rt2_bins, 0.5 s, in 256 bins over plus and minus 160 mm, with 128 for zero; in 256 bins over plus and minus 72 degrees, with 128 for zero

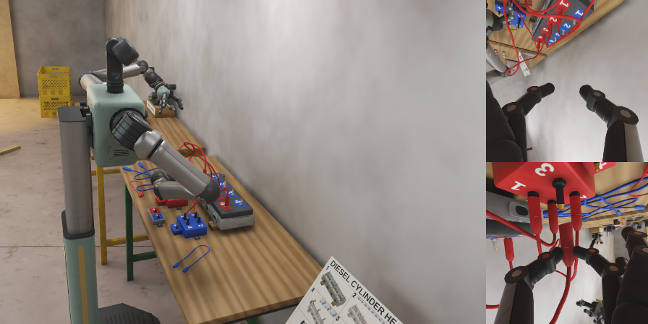R 330 167 144, 45 80 -41, -87 49 1, 10, tips 0 -13 143, 23 78 145, 0 14 146, -23 77 145. L 432 425 433, 42 -73 -54, 87 50 0, 34, tips 0 27 145, 23 -103 129, 0 -25 147, -23 -103 129. Base. Camera -190 -1624 1026, 42 82 -38, 90 -42 9

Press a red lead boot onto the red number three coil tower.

0 130 125 119 126 131 128 254 128 128 128 128 128 128 128 128 127 128 128 128 128 128 128 128 128 128 186 128 128 128 128 128 128 128 128 128 128 128 128 128 128 128
